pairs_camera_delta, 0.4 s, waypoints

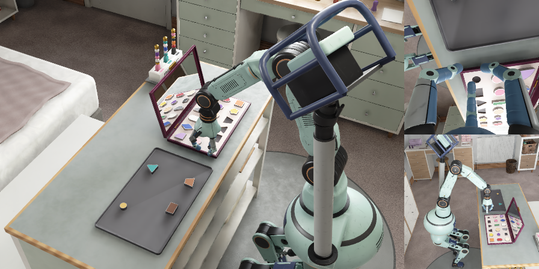R 17 49 1703, -3 71 70, -42 -64 64, 39, tips 0 -28 146, 24 14 146, -24 14 147. Base. Camera 1272, 2 -72 -69

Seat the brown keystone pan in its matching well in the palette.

position x=-34 y=+51 z=-53 rotation rx=-1.7 ry=+27.2 rz=+26.7 grip=-1 thumb thumb_x=+0 thumb_y=+0 thumb_z=+0 index index_x=+0 index_y=+0 index_z=+0 middle middle_x=+0 middle_y=+0 middle_z=+0 | base forward=+0 left=+0 turn_left=+0.0
